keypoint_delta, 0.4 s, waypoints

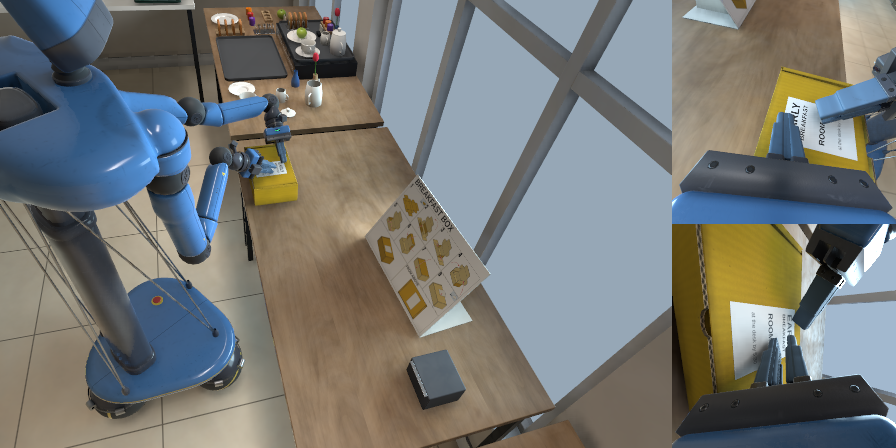R -143 1089 1281, 68 54 49, 44 -84 31, 12. L -99 1089 1334, 30 59 -75, -93 2 -36, 0. Base. Camera 1971, 7 73 68, 100 -9 0

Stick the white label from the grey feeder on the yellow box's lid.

R482503500499507494503500497 L501513500493502499501502502 B500500500
